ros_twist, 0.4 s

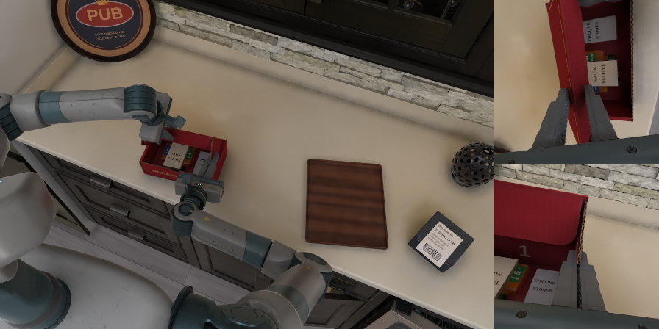R 624 1 108, 95 2 -31, 3 -100 1, 2. L 636 136 172, 35 1 -94, -94 -2 -35, 23. Base. Camera 14 -276 1151, 50 14 -85, 26 -96 -1

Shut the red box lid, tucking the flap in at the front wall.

right_twist: {linear: {x: -0.014, y: -0.004, z: 0.006}, angular: {x: 0.01, y: 0.00, z: -0.04}}
right_gripper: {position: 0.014}
left_twist: {linear: {x: -0.001, y: 0.001, z: -0.001}, angular: {x: 0.00, y: 0.18, z: -0.03}}
left_gripper: {position: 0.038}
cmd_vel: {linear: {x: 0.000, y: 0.000}, angular: {z: 0.000}}
